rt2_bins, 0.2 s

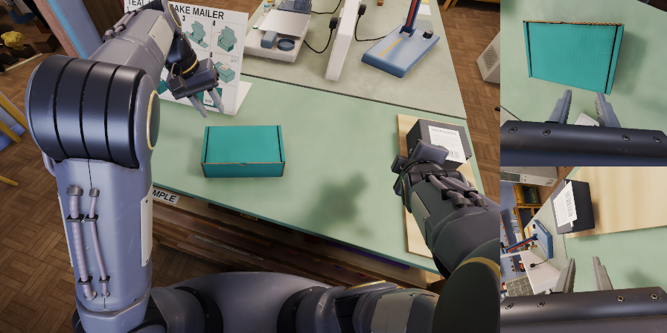R 382 -372 130, 70 -43 -56, -52 23 -82, 25. L 529 98 151, 1 -34 -94, -1 94 -34, 36. Base. Head 0 54. Camera 45 0 577, 58 0 -81, 0 -100 0

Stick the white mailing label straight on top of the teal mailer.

0 123 91 128 120 103 118 197 128 128 128 128 128 128 171 128 128 128 128 128
